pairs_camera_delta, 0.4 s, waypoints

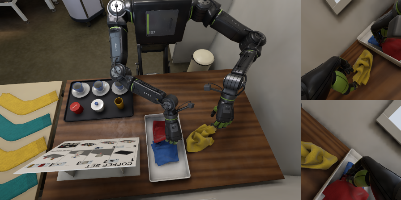R 128 204 724, 3 56 83, 19 81 -56, 0, tips 15 40 126, 23 51 126, 3 50 125, -13 47 122, -28 49 109. L 326 102 708, -1 44 90, 8 -90 44, 31, tips 15 -24 124, 21 -70 125, 4 -70 125, -13 -70 122, -27 -72 109. Base. Camera 802, 1 -44 -90

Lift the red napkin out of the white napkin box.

R: position x=-24 y=-119 z=-91 rotation rx=-7.6 ry=-0.6 rz=-4.8 thumb thumb_x=+2 thumb_y=+22 thumb_z=-8 index index_x=-3 index_y=-12 index_z=-5 middle middle_x=+1 middle_y=-5 middle_z=-2 ring ring_x=+0 ring_y=+0 ring_z=+0 little little_x=+0 little_y=+1 little_z=+0 | L: position x=+0 y=+0 z=+0 thumb thumb_x=+0 thumb_y=-1 thumb_z=+0 index index_x=+0 index_y=-1 index_z=+0 middle middle_x=+0 middle_y=+0 middle_z=+0 ring ring_x=+0 ring_y=-1 ring_z=+0 little little_x=+0 little_y=+0 little_z=+0 | base forward=+0 left=+0 turn_left=+0.0
